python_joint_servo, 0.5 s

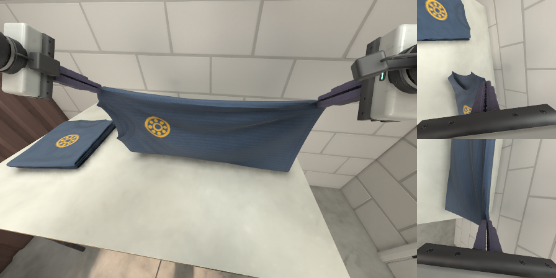R joints 120 62 -90 126 -109 82 -23, 518 -246 328, 77 -1 -64, 64 -2 77, 4. L joints 106 84 -76 116 78 -73 -58, 527 403 328, 77 -1 -64, 64 -1 77, 3. Torso joints 312. Base. Head 7 41. Camera 154 10 489, 75 9 -66, 12 -99 0
right.servo_j([2.095, 1.079, -1.567, 2.206, -1.898, 1.433, -0.405])
right.gripper.move(0.004)
left.servo_j([1.848, 1.461, -1.321, 2.016, 1.368, -1.277, -1.006])
left.gripper.move(0.003)
torso.move(0.312)
base.move(0.000, 0.000, 0.000)
head.move(0.122, 0.720)

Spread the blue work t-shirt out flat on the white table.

right.servo_j([2.088, 1.151, -1.604, 2.365, -1.863, 1.463, -0.325])
right.gripper.move(0.001)
left.servo_j([1.803, 1.592, -1.335, 2.157, 1.408, -1.293, -0.992])
left.gripper.move(0.001)
head.move(0.120, 0.721)
